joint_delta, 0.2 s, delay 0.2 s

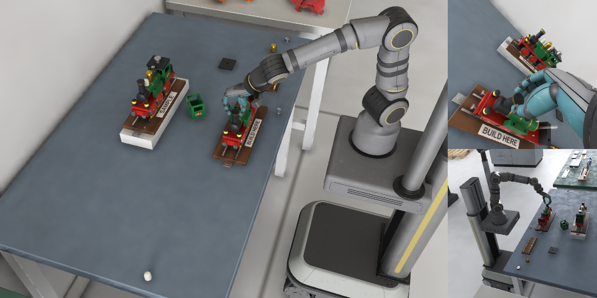R joints -39 2 -11 110 -33 43 58, 471 154 154, 0 0 -100, 98 -18 0, 20, tips 9 23 104, 21 54 105, 6 56 106. Torso joints 465. Base. Camera 184 1091 1061, 22 -64 -74, -95 -32 -1

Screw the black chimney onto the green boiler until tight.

R544472467531777383001510t502495500i499507499m500505500 B500500500
